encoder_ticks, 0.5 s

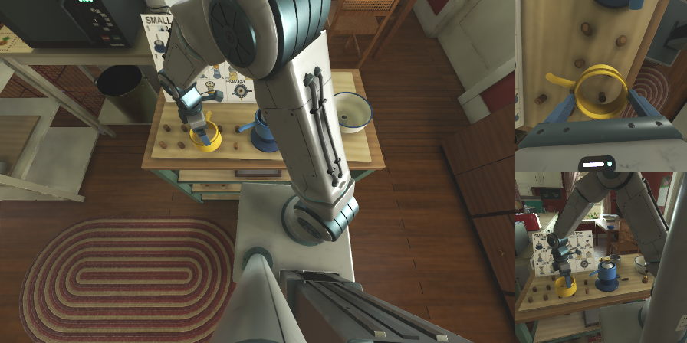R joints -49 27 3 111 -3 43 -59, 347 368 113, 0 -1 -100, -92 -40 0, 100. Torso joints 453. Base. Head 3 69. Camera -21 153 678, 36 2 -93, 5 -100 0
1486,2350,2088,3308,2015,2540,1381,100,453,0,0,2048,2082,2831

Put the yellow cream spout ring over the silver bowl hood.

1472,2243,2028,3297,2052,2658,1654,92,453,0,0,2048,2082,2831
